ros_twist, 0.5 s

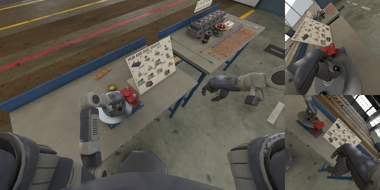R 380 -309 312, 0 0 -100, 71 71 0, 16, tips 15 25 124, 15 69 125, 6 44 74, -10 40 66, -22 39 59. L 417 139 137, 1 -1 -100, -78 63 -1, 18, tips 16 -23 125, 15 -68 126, 7 -44 74, -10 -40 66, -21 -39 60. Base. Head 0 57. Camera 102 0 756, 54 0 -84, 0 -100 0

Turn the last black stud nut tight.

right_twist: {linear: {x: 0.000, y: -0.001, z: 0.000}, angular: {x: 0.00, y: 0.00, z: 0.00}}
right_gripper: {position: 0.016}
right_thumb: {thumb_x: 0.000, thumb_y: 0.000, thumb_z: 0.000}
right_index: {index_x: 0.000, index_y: 0.000, index_z: 0.000}
right_middle: {middle_x: 0.000, middle_y: 0.000, middle_z: 0.000}
right_ring: {ring_x: 0.000, ring_y: 0.000, ring_z: 0.000}
right_little: {little_x: 0.000, little_y: 0.000, little_z: 0.000}
left_twist: {linear: {x: -0.007, y: 0.002, z: -0.001}, angular: {x: 0.00, y: 0.01, z: 0.97}}
left_gripper: {position: 0.013}
left_thumb: {thumb_x: 0.000, thumb_y: -0.005, thumb_z: -0.002}
left_index: {index_x: 0.000, index_y: 0.000, index_z: 0.000}
left_middle: {middle_x: 0.000, middle_y: 0.000, middle_z: 0.000}
left_ring: {ring_x: 0.000, ring_y: 0.000, ring_z: 0.000}
left_little: {little_x: 0.000, little_y: 0.000, little_z: 0.000}
cmd_vel: {linear: {x: 0.000, y: 0.000}, angular: {z: 0.000}}
head: {pan: 0.00, tilt: 0.00}
